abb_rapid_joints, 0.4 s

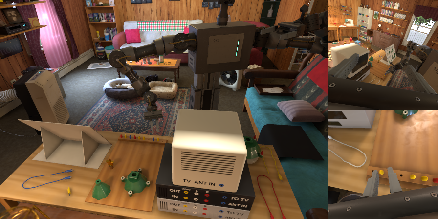R joints 27 87 -108 126 35 -34 -111, 298 -468 850, 62 1 -78, 1 -100 -1, 21. L joints 78 54 -35 138 -40 15 -65, 381 98 1392, 12 -98 -14, -99 -12 0, 110. Torso joints 816. Camera 1217 -547 1600, -83 13 -54, 17 98 -3
T_ROB_R: MoveAbsJ [27.3,86.5,-107.6,126.4,35.4,-34.0,-110.9], vmax, fine, tool0;
T_ROB_R: g_MoveTo 21.5;
T_ROB_L: MoveAbsJ [78.0,54.4,-34.8,137.9,-40.5,14.6,-64.9], vmax, fine, tool0;
T_ROB_L: g_MoveTo 110.0;
Set_torso [815.8];

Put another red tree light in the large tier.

T_ROB_R: MoveAbsJ [20.5,90.3,-110.9,118.6,44.6,-30.7,-98.0], vmax, fine, tool0;
